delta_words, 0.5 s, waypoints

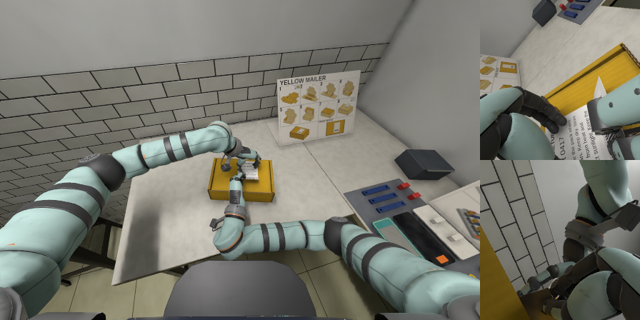R 7 470 306, 31 49 81, -12 -83 55, 0, tips 14 34 104, 18 43 105, 4 43 105. L 31 485 366, 0 100 2, -95 1 -32, 45, tips 13 -10 104, 17 -68 105, 4 -68 104. Base. Head 0 46. Camera 1422, 0 77 64, 100 0 0

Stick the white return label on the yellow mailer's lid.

R right 0t499511496i499494497m500496498 L left 1 down 6 tipaway 0 close 1t498498500i500500500m500500500 B500500500
